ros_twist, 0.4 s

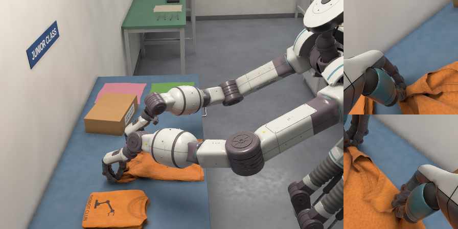R 918 -69 827, -7 0 -100, 100 4 -7, 0, tips 21 46 154, 37 59 154, 6 61 154. L 993 147 831, 8 -1 -100, -99 15 -8, 0, tips 23 -52 153, 31 -70 154, 6 -61 154. Base. Camera 687 1425 1892, 3 -86 -51, -100 -2 -4

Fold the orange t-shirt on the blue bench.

right_twist: {linear: {x: 0.010, y: -0.004, z: 0.056}, angular: {x: 0.00, y: -0.05, z: 0.00}}
right_gripper: {position: 0.000}
right_thumb: {thumb_x: 0.000, thumb_y: 0.000, thumb_z: 0.000}
right_index: {index_x: 0.000, index_y: 0.000, index_z: 0.000}
right_middle: {middle_x: 0.000, middle_y: 0.000, middle_z: 0.000}
left_twist: {linear: {x: 0.000, y: 0.000, z: 0.000}, angular: {x: 0.00, y: 0.00, z: 0.00}}
left_gripper: {position: 0.000}
left_thumb: {thumb_x: 0.000, thumb_y: 0.000, thumb_z: 0.000}
left_index: {index_x: 0.000, index_y: 0.000, index_z: 0.000}
left_middle: {middle_x: 0.000, middle_y: 0.000, middle_z: 0.000}
cmd_vel: {linear: {x: 0.000, y: 0.000}, angular: {z: 0.000}}
